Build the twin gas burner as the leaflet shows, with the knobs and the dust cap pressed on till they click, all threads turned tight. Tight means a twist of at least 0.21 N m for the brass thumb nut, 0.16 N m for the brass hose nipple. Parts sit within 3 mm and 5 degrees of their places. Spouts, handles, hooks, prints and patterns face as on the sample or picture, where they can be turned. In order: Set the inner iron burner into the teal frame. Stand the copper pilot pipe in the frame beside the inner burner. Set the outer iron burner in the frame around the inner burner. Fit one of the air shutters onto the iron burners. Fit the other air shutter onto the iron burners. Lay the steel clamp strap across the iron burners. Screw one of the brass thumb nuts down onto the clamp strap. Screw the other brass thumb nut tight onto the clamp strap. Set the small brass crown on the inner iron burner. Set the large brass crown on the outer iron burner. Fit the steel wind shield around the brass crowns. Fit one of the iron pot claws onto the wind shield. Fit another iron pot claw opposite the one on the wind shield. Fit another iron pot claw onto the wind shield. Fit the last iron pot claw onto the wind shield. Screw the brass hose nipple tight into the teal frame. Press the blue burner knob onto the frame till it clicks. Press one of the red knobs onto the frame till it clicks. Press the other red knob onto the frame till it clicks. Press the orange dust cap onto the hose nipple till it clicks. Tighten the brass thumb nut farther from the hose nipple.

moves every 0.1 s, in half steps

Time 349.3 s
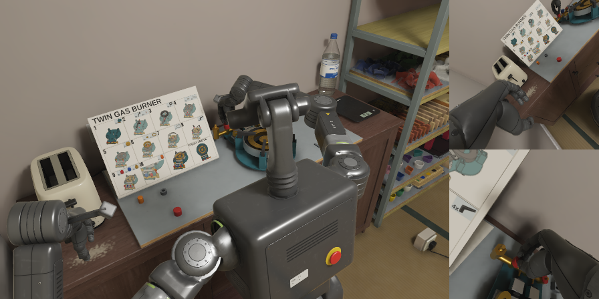C536 R491686561498600501447498585002t514537624i523554625m506555625r490540566l479539560e572645500 L416647369500600500529500404033t515477624i523429626m506429626r490460566l478461560e426657296

Ri501503501
R504548501t502500501
R504550501t502501501m499502502
R504552501i501504502m499503502
hold
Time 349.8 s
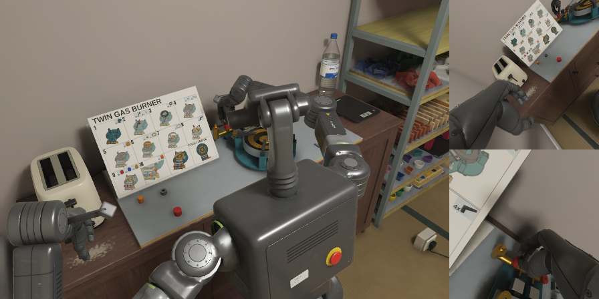C536 R491686561499600501447498585003t513538624i524558627m505556625r490540566l479539560e572645500 L416647368500600500529500404033t515477624i523429626m506429626r490460566l478461560e426657296

Rt503500501i500500499m500502502
Ri499498499
Rt504499501
R506544503m501502502
R506530503e508500499
